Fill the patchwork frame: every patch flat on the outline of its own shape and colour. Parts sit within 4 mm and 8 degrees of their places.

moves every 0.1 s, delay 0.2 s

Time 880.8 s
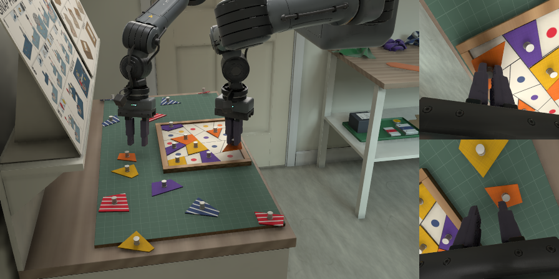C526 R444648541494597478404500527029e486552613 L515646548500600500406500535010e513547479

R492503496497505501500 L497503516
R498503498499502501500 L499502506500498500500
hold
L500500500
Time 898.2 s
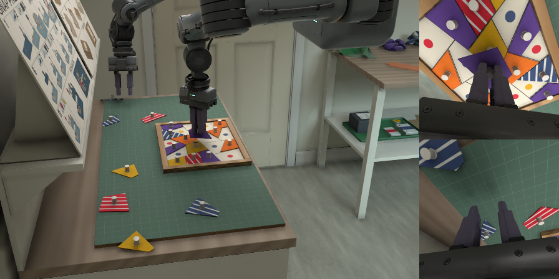C526 R420646639500595469600500498029e489549671 L493644560500600500410500544010e507546494

R477508531498504501500e492522468 L506505515500487500500
R484506519499502501500e496521475 L503504508500493500500
R492504508e499515486 L502503504500497500500
hold
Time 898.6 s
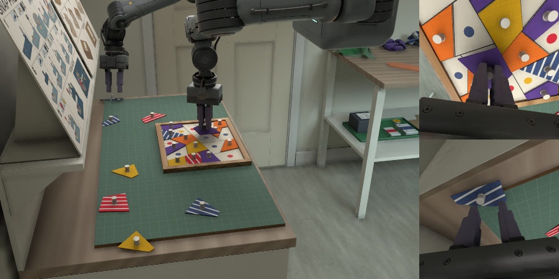C526 R410650653497594465600500492029e486559658 L496647568500600500403500524010e506548502

hold
hold
hold
R499505500503500499500 L502506498
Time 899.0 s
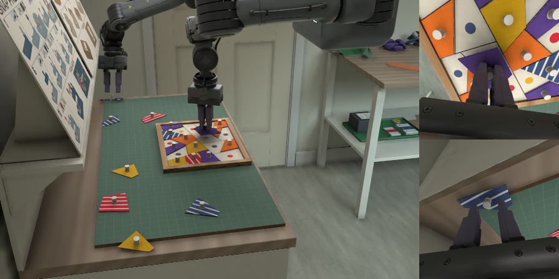C526 R409650654497594465600500492029e486560657 L496647568500600500403500523010e506548502

R498509501505500499500 L502511496
R499510499 L502511496
R499507500501500500500 L500508499501500500500
R499505501 L499506502
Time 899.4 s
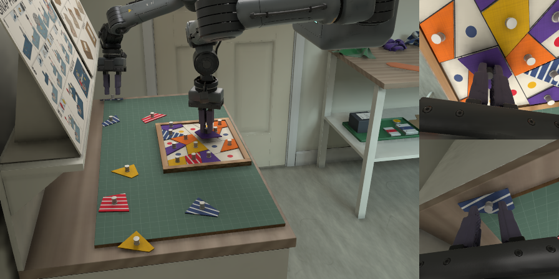C526 R409653654498595470600500492029e486563653 L497650567500600500403500523010e506551501

R500504500 L498505501
R500503500 L499503501
hold
hold
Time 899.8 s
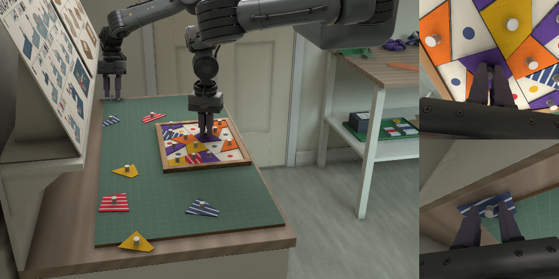C526 R409655654498595470600500492029e487565653 L497653567500600500403500523010e506552502

hold
R500500500500500500470 L500500500500500500511
hold
hold
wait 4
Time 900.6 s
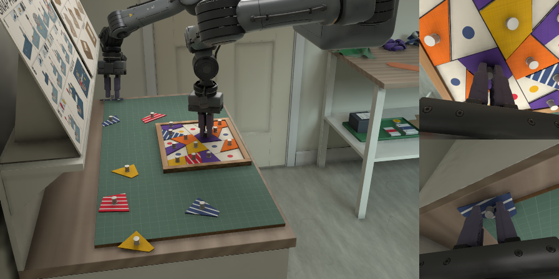C526 R409655654498595470600500492012e487565653 L497653567500600500403500523010e506552502

hold
hold
hold
R502497500 L500497500
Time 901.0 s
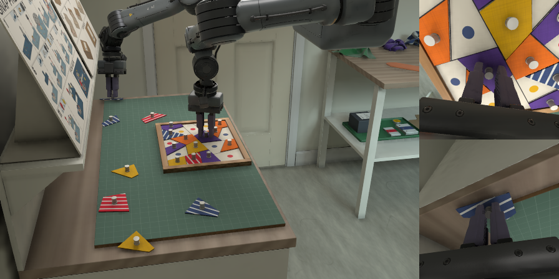C526 R409655654498595470600500492010e487565653 L496653567500600500403500523021e506552502

R507490502 L500491500
R511482504 L500486500
R513476504501499500500 L499484500
R515476503501493500500 L499486499
